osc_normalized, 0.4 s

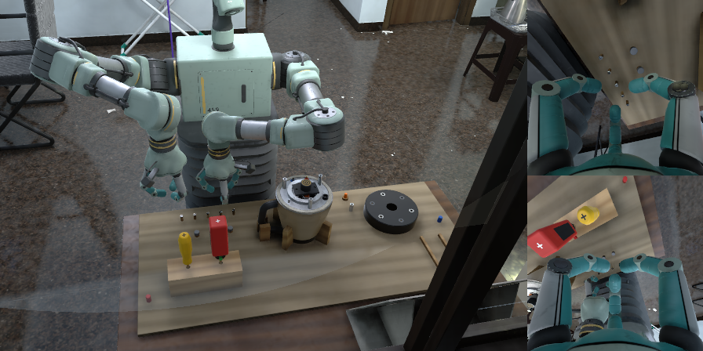R 464 -177 275, 0 0 -100, -81 -59 0, 17, tips 0 -17 133, 14 8 132, -14 8 132. L 313 -43 124, -1 1 -100, 100 10 -1, 43, tips 0 30 133, 25 -14 133, -26 -15 133. Base. Camera 1312 -104 1046, -75 14 -65, 16 99 3

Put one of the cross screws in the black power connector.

[0.000, -0.002, 0.000, 0.000, 0.000, 0.000, 0.76, 0.000, 0.000, 0.000, 0.000, 0.000, 0.000, 0.000, 0.000, 0.000, -0.051, -0.165, -0.268, 0.005, -0.006, -0.068, 0.39, 0.000, 0.000, 0.000, 0.000, 0.000, 0.000, 0.000, 0.000, 0.000, 0.000, 0.000, 0.000]
